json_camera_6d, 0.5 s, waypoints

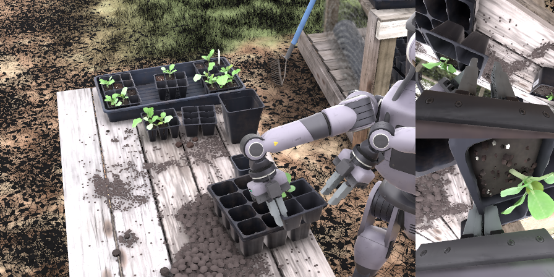R 192 210 1693, 37 90 22, 89 -41 19, 8. L 317 147 1675, -51 73 46, 42 67 -61, 26. Camera 1289, -2 -83 -56
{"right": {"position": [0.192, 0.210, 1.693], "rotation": [-0.256, -0.125, 0.959, 0.894, -0.409, 0.185], "gripper": 0.008}, "left": {"position": [0.317, 0.147, 1.675], "rotation": [0.752, 0.123, 0.648, 0.415, 0.675, -0.610], "gripper": 0.026}}

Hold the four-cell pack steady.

{"right": {"position": [0.203, 0.216, 1.683], "rotation": [-0.283, -0.113, 0.952, 0.880, -0.426, 0.211], "gripper": 0.000}, "left": {"position": [0.316, 0.146, 1.675], "rotation": [0.752, 0.123, 0.648, 0.415, 0.675, -0.610], "gripper": 0.026}}
